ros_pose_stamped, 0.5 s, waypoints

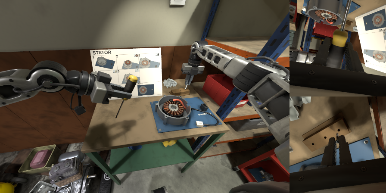R 573 -423 84, 0 -1 -100, -30 -96 1, 8. L 421 -24 194, 21 -81 -55, 97 25 0, 30. Base. Head -14 40. Camera 122 -21 420, 74 -19 -65, -25 -97 0
right_pose: {position: {x: 0.5730, y: -0.4230, z: 0.0845}, orientation: {x: 0.989, y: -0.150, z: 0.000, w: 0.003}}
right_gripper: {position: 0.0076}
left_pose: {position: {x: 0.4209, y: -0.0240, z: 0.1941}, orientation: {x: 0.541, y: 0.694, z: -0.290, w: 0.376}}
left_gripper: {position: 0.0301}
base: {forward: 0.0000, left: 0.0000, turn_left: 0.000}
head: {pan: -0.250, tilt: 0.701}

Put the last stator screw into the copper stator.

right_pose: {position: {x: 0.5087, y: -0.2853, z: 0.1218}, orientation: {x: 0.996, y: -0.091, z: 0.000, w: 0.004}}
right_gripper: {position: 0.0000}
left_pose: {position: {x: 0.4207, y: -0.0237, z: 0.1944}, orientation: {x: 0.540, y: 0.694, z: -0.290, w: 0.376}}
left_gripper: {position: 0.0203}
base: {forward: 0.0000, left: -0.0001, turn_left: 0.000}
